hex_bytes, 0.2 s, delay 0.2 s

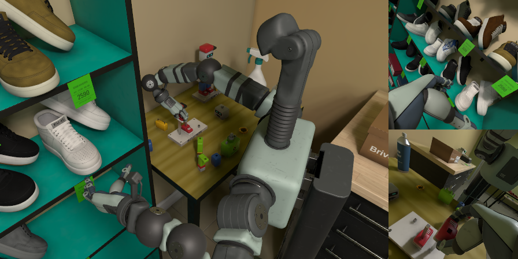R -52 854 1056, 24 94 25, 73 0 -68, 47, tips 12 8 105, 19 67 105, 5 68 105, -8 35 47. L -191 550 464, -16 12 98, 94 -30 19, 81, tips 13 10 103, 18 -89 104, 3 -89 105, -11 -90 102. Base. Camera 986, 1 66 75, 100 -1 0

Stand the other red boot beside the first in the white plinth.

7F47FF8308067ED7FA99D800800800800800800800800800800800800800806800800800800000800800800800800800800800800800800800800800800
